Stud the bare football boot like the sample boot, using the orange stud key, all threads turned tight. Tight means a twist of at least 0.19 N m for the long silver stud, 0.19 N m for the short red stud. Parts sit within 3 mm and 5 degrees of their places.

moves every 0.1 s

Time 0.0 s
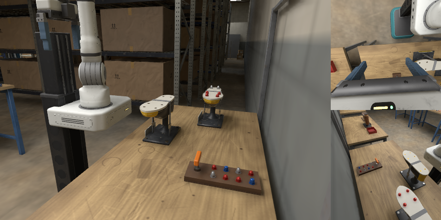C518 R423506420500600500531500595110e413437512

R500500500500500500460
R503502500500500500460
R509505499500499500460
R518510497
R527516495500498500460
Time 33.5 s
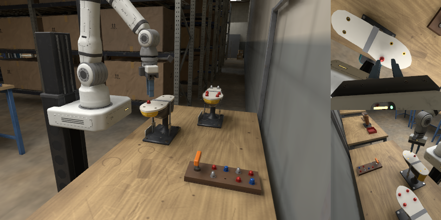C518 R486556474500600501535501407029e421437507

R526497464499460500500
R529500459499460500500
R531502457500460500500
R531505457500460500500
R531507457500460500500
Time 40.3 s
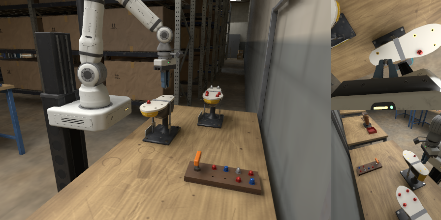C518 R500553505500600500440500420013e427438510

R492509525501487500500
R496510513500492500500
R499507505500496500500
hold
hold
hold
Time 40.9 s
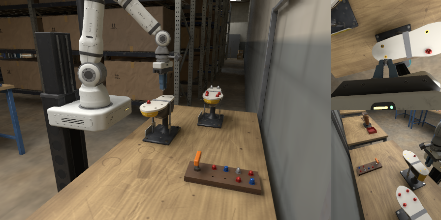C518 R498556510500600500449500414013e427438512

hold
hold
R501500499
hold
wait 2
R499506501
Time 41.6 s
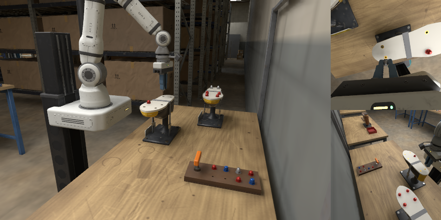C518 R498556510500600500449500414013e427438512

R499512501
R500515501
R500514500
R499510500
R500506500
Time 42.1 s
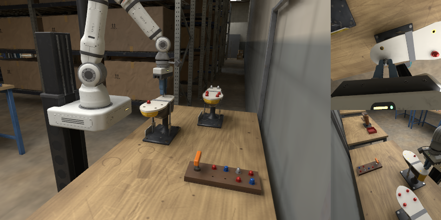C518 R498563510500600500449500414013e432439512

R500504500
R500503500500504500500
R500502500500524500500
R500501500500546500500
R500501500500557501500
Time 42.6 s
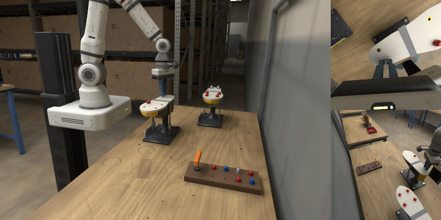C518 R498564510500600500423500436013e433439512

R500501500500560501500
R500501500500560500500
R500501500500559500500
R500501500500559500500
R500501500500560500500
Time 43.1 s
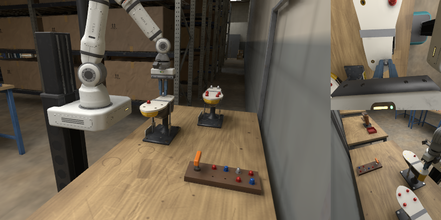C518 R498564510500600500404500528013e433439512

R499501500501560500500
R499501500501560500500
R499501500500559500500
R499501500500559501500
R499501500501560501500
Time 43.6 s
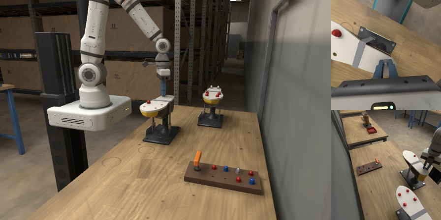C518 R498564510501600500491500600013e433439512

R499501500501560500500
R499501500500559500500
R499501500500559500500
R499501500501560500500
R499501500501560500500
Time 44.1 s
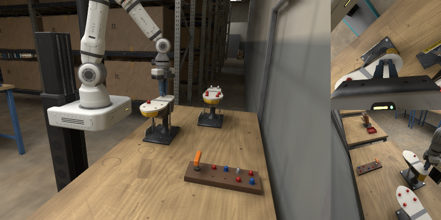C518 R498564510501600500585500553013e433439512

R499501500500559501500
R499501500500559501500
R499501500500560500500
R499501500500560500500
R499501500501559500500
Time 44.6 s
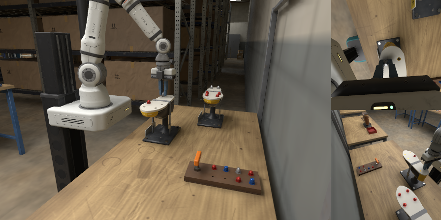C518 R498564510500600499586500450013e433439512

R499501500500555500500
R499501500500535500500
R499501500500514500500
hold
hold
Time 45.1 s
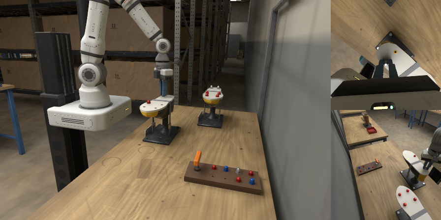C518 R498564510500600500548500413013e433439512

R499501500500500500510
R499501500500499500509
hold
hold
R501499500500496500500
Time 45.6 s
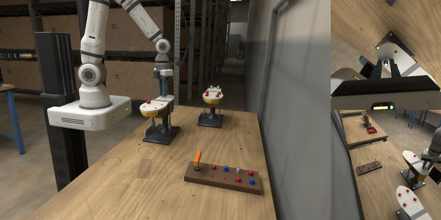C518 R498565510500600500549500413022e433439512

R500499500500476500500
R500500500500454500500
R500500500500444500500
R500500500500442500500
R500500500500441500500
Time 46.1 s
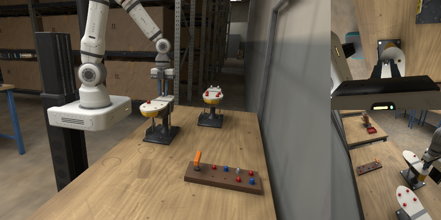C518 R498564510500600500598500483022e433439512

R500500500500441500500
R500499500500441500500
R500499500500441500500
R500500500499441500500
R500500500499441500500
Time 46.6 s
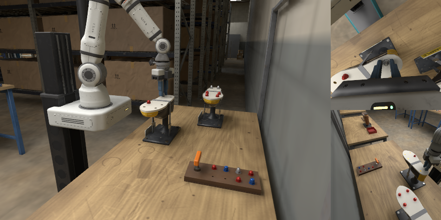C518 R498564510500600499561500579022e433439512

R500500500500441500500
R500499500500441500500
R500500500500441500500
R500500500500441500500
R500500500500441500500
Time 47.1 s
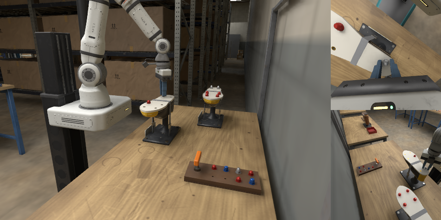C518 R498564510500600500468500595022e433439511

R500499500500441500500
R500500500499441500500
R500500500499441500500
R500500500500441500500
R500499500500441500500
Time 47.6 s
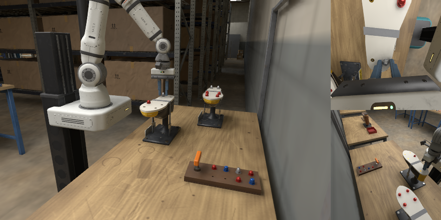C518 R498564510500600500400500504022e433439512

R500500500500441500500
R500500500500441500500
R500500500500441500500
R500499500500445500478
R499500500500465500500
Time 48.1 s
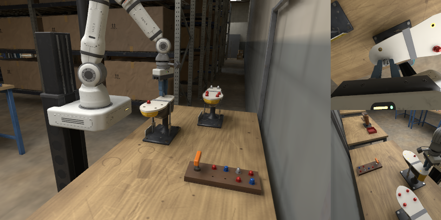C518 R498564510500600500445500417016e433439512

R500500500500487500500
hold
R500500500500504500500
R500500500500524500500
R500500500500546500500
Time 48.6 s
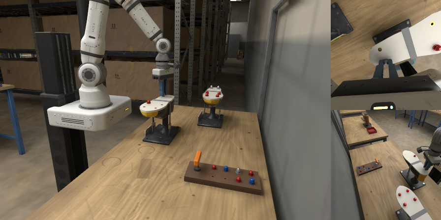C518 R498564510500600500430500428013e433439512

R500500500500557500500
R500500500500559500500
R500500500500559500500
R500500500500559500500
R499500500500559500500
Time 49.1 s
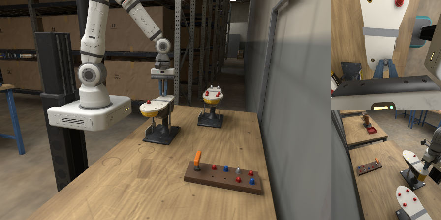C518 R498564510500600500404500529013e433439512

R499500500500559500500
R499500500500559500500
R499500500500559500500
R499500500501559500500
R499500500501559500500
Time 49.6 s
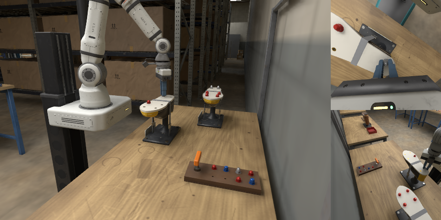C518 R498564510501600500481500598013e433439512

R499500500500559500500
R499500500500559501500
R499500500501559501500
R499500500501559500500
R499500500500559500500
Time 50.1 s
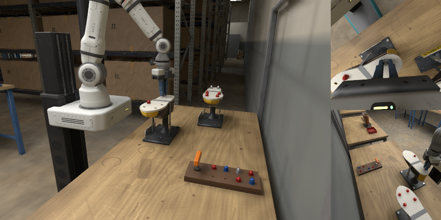C518 R498564510500600500578500562013e433439512

R499500500500559500500
R499500500500559500500
R499500500500559500500
R499500501500559500500
R499500501501559500500
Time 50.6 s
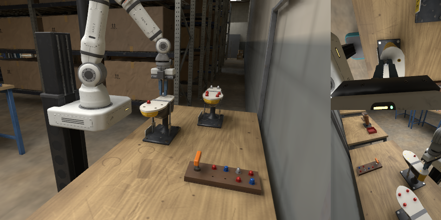C518 R498564510500600499591500459013e433439512

R499500501501559500500
R500500501500555500500
R500500500500535500500
R500500500500513500500
hold
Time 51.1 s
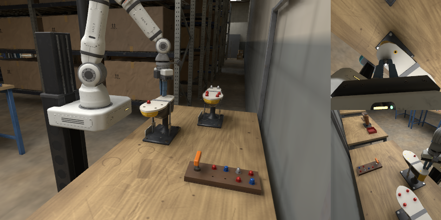C518 R498564510500600500549500413013e433439512

hold
R500500500500500500510
R500500500500500500509
hold
hold
R500500500500496500500
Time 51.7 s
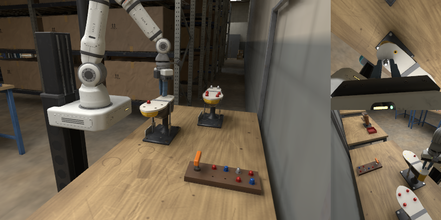C518 R498564510500600500549500413022e433439512

R500500500500476500500
R500500500500454500500
R500500500500443500500
R500499500500441500500
R500499500500441500500
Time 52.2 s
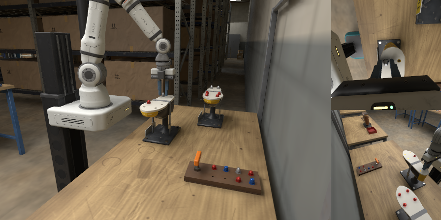C518 R498564510500600500599500483022e433439512

R500500500500441500500
R500500500500441500500
R500500500500441500500
R499500500500441500500
R499500500500441500500
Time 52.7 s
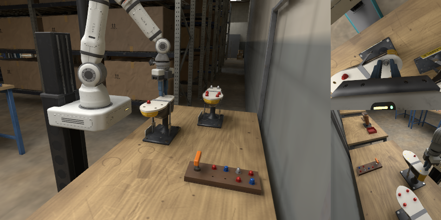C518 R498564510500600500560500580022e433439512

R500500500500441500500
R501500500499441500500
R500500500499441500500
R500500500500441500500
R500499500500441500500
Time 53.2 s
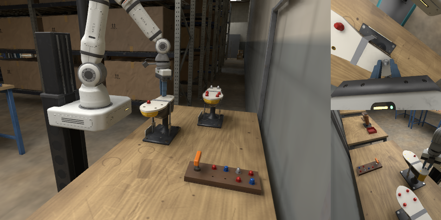C518 R498564510500600500457500590022e433439512

R500499500500441500500
R500500500500441500500
R500500500500441500500
R500500500500441500500
R500500500500441500500
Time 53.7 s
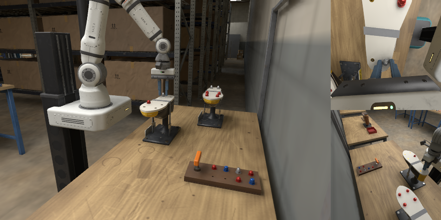C518 R498564510500600501400500504022e433439511

R500500500500441500500
R500500500500441499500
R499500500500441499500
R499500500500445500478
R500500500500466500500
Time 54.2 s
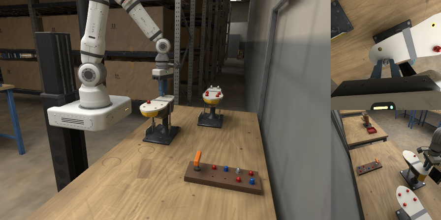C518 R498564510500600500445500416021e433439511

R501500500500487500500
hold
hold
hold
R500499500500505500500
R500499500500525500500
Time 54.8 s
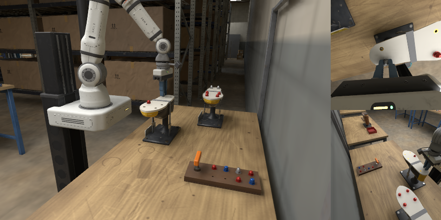C518 R498564510500600501447500415013e433439511

R500499500500546500500
R500499500500556500500
R500499500500559500500
R500499500500559500500
R500499500500559500500
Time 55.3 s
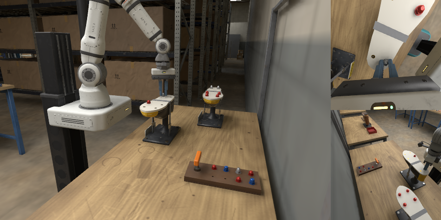C518 R498564511500600500400500496013e433439512

R499499500500559500500
R499499500500559500500
R499499500500559501500
R499499500501559501500
R499499500501559500500
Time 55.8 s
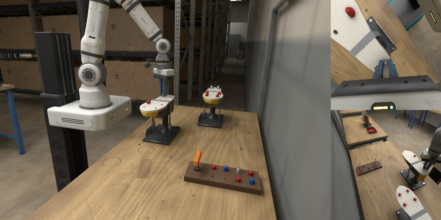C518 R498564510500600500450500587013e433439512

R499499500500559500500
R499499500500559500500
R499499500500559500500
R499499500501559500500
R499499500501559500500
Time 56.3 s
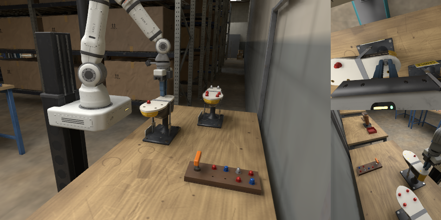C518 R498564510501600499554500584013e433439512

R499499500501559500500
R499499500500559501500
R499500501500559501500
R499500501500559500500
R499500501500559500500
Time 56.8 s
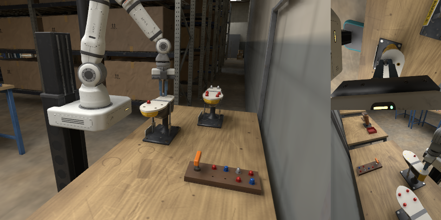C518 R498564510500600499600500491013e433439512

R499500501501559500500
R499500501501559500500
R500500501500555500500
R500500501500535500500
R500499500500513500500
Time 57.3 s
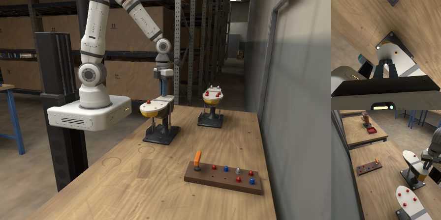C518 R498564510500600500551500414013e434439512

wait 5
R499499501
hold
hold
R500500500
hold
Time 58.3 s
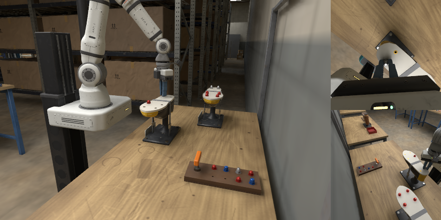C518 R498564510500600500549500413013e434439512

hold
hold
R500500500500500500510
R500500500500500500509
hold
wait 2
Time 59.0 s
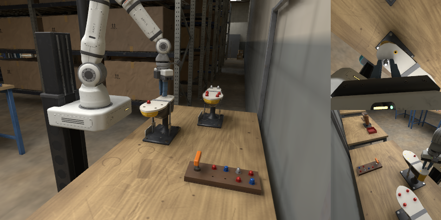C518 R498565510499600500549500413022e434439512

hold
R499499500500491500500
R499499500500469500500
R499499500500450500500
R500499500500443500500
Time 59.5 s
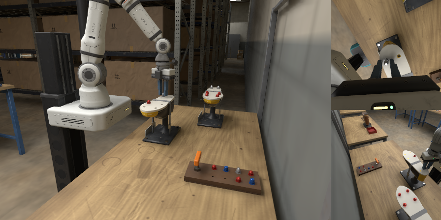C518 R498564510500600500586500448022e433439512

R500499500500441500500
R500500500500441500500
R500500500500441500500
R500500500500441500500
R500500500500441500500
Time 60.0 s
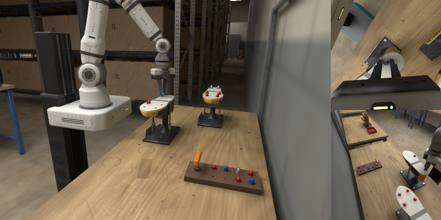C518 R498564510500600500585500552022e433439512

R500500500500441500500
R500500500500441500500
R500500500500441500500
R500499500500441500500
R500499500500441500500
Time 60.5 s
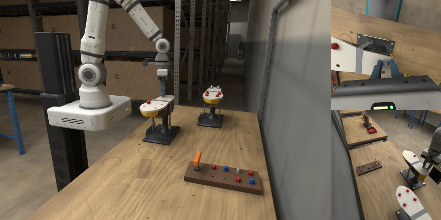C518 R498564510500600500504500600022e433439512

R500500500500441500500
R500500500500441500500
R500500500499441500500
R500500500499441500500
R500500500500441500500
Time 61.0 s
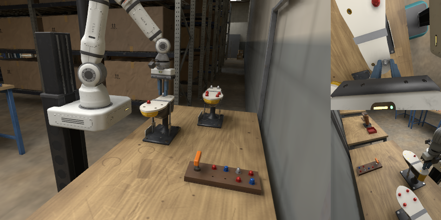C518 R498564510500600500408500540022e433439512

R500500500500441500500
R500500500500441500500
R500500500500441500500
R500500500500441500500
R500500500500441500500
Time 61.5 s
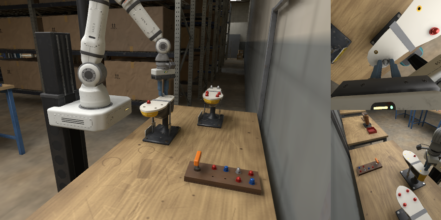C518 R498564510500600500416500446022e433439512

R500499500500450500478
R500499500500473500500
R500500500500492500500
hold
hold
hold
